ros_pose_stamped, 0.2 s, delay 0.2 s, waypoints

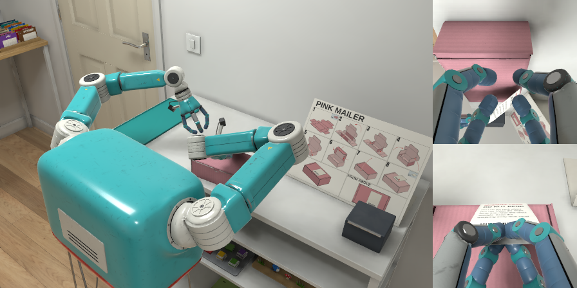R 478 3 144, 86 11 -50, -25 -75 -61, 0, tips 0 -6 121, 7 0 121, 0 6 122, -7 0 122. L 508 166 139, 7 -50 -86, 60 71 -36, 26, tips 0 20 123, 20 0 123, 0 -20 123, -20 0 123. Base. Camera -468 -719 968, 64 53 -56, 64 -77 1
right_pose: {position: {x: 0.4777, y: 0.0027, z: 0.1439}, orientation: {x: -0.822, y: 0.274, z: -0.449, w: 0.219}}
right_gripper: {position: 0.0000}
right_thumb: {thumb_x: 0.0000, thumb_y: -0.0064, thumb_z: 0.1211}
right_index: {index_x: 0.0067, index_y: 0.0000, index_z: 0.1213}
right_middle: {middle_x: 0.0000, middle_y: 0.0063, middle_z: 0.1221}
right_ring: {ring_x: -0.0067, ring_y: 0.0000, ring_z: 0.1218}
left_pose: {position: {x: 0.5080, y: 0.1664, z: 0.1393}, orientation: {x: 0.300, y: 0.918, z: -0.234, w: 0.114}}
left_gripper: {position: 0.0261}
left_thumb: {thumb_x: 0.0000, thumb_y: 0.0198, thumb_z: 0.1233}
left_index: {index_x: 0.0198, index_y: 0.0000, index_z: 0.1227}
left_middle: {middle_x: 0.0000, middle_y: -0.0197, middle_z: 0.1234}
left_ring: {ring_x: -0.0200, ring_y: 0.0000, ring_z: 0.1231}
base: {forward: 0.0000, left: 0.0000, turn_left: 0.000}

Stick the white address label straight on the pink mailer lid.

right_pose: {position: {x: 0.4653, y: 0.0006, z: 0.1092}, orientation: {x: -0.831, y: 0.276, z: -0.432, w: 0.215}}
right_thumb: {thumb_x: 0.0000, thumb_y: 0.0011, thumb_z: 0.1167}
right_index: {index_x: -0.0072, index_y: 0.0010, index_z: 0.1123}
right_middle: {middle_x: -0.0010, middle_y: -0.0098, middle_z: 0.1121}
right_ring: {ring_x: 0.0073, ring_y: 0.0010, ring_z: 0.1136}
left_pose: {position: {x: 0.5167, y: 0.1025, z: 0.1299}, orientation: {x: 0.307, y: 0.939, z: -0.142, w: 0.066}}
left_gripper: {position: 0.0328}
left_thumb: {thumb_x: 0.0000, thumb_y: 0.0232, thumb_z: 0.1233}
left_index: {index_x: 0.0232, index_y: 0.0000, index_z: 0.1227}
left_middle: {middle_x: 0.0000, middle_y: -0.0231, middle_z: 0.1234}
left_ring: {ring_x: -0.0233, ring_y: 0.0000, ring_z: 0.1231}
base: {forward: 0.0009, left: 0.0000, turn_left: 0.001}
